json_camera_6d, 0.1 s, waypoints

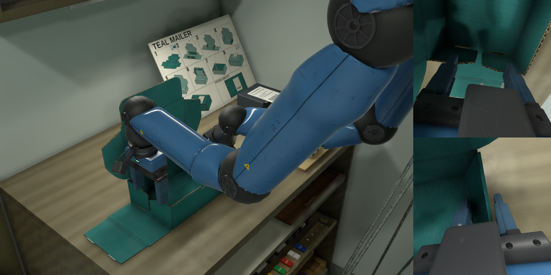R -1 71 1270, -30 51 81, 68 -49 56, 38. L -137 130 1099, 4 82 57, 74 36 -57, 76. Base. Camera 774, -1 -85 -53
{"right": {"position": [-0.001, 0.071, 1.270], "rotation": [-0.674, -0.713, 0.196, 0.675, -0.486, 0.555], "gripper": 0.038}, "left": {"position": [-0.137, 0.130, 1.099], "rotation": [0.675, -0.440, 0.593, 0.737, 0.361, -0.571], "gripper": 0.076}, "base": [0.000, 0.000, 0.000]}

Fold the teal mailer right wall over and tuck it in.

{"right": {"position": [0.000, 0.075, 1.281], "rotation": [-0.686, -0.709, 0.164, 0.672, -0.531, 0.516], "gripper": 0.037}, "left": {"position": [-0.136, 0.146, 1.104], "rotation": [0.674, -0.441, 0.593, 0.738, 0.355, -0.574], "gripper": 0.078}, "base": [0.000, 0.000, 0.000]}
